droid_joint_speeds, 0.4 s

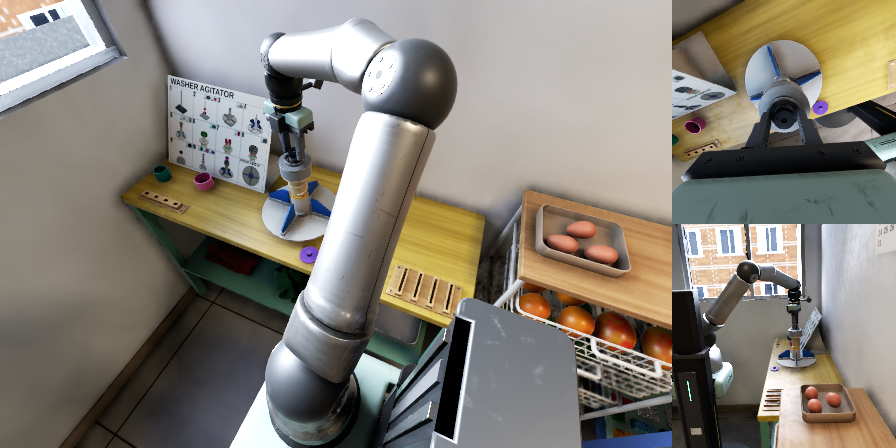R joints 103 37 65 94 -35 72 -105, 308 -445 244, 0 0 -100, -96 29 0, 38. Torso joints 425. Camera -37 80 712, 25 -58 -77, -92 -40 0

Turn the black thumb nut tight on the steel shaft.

[0.12, 0.21, 0.32, 0.00, -0.27, 0.15, -1.29, 0.80, -0.001]
